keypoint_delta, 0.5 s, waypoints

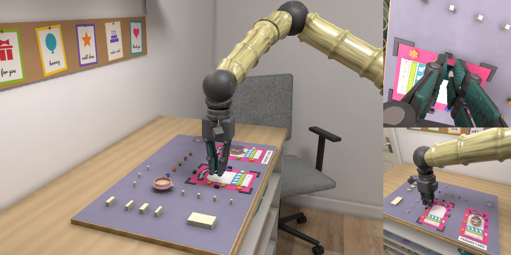R 70 423 921, 0 100 -1, -93 0 36, 12. Camera 498, 0 31 95, 100 1 0

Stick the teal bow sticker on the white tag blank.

R484532562495500502503500499
